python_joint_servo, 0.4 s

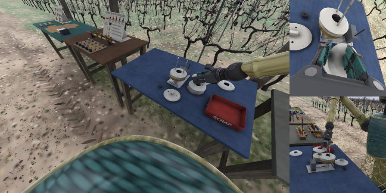R joints 144 27 22 120 -7 3 117, 756 -96 132, 52 51 -69, 82 -52 23, 43. Torso joints 513. Base. Camera 121 30 558, 60 26 -76, 40 -92 0
arm.servo_j([2.510, 0.479, 0.378, 2.088, -0.125, 0.045, 2.037])
arm.gripper.move(0.043)
torso.move(0.513)
base.move(0.000, 0.000, 0.000)

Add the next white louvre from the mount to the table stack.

arm.servo_j([2.438, 0.484, 0.382, 2.094, -0.126, 0.116, 2.010])
arm.gripper.move(0.037)
